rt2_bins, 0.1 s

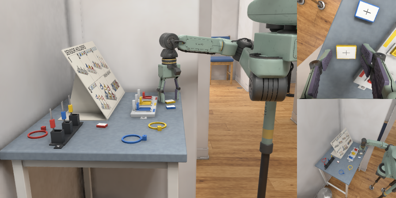R 470 -344 26, 0 0 -100, 99 17 0, 62. Base. Camera 869 892 369, -23 -94 -26, -97 24 -2

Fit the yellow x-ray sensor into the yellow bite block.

0 128 128 128 128 128 128 122 128 128 128
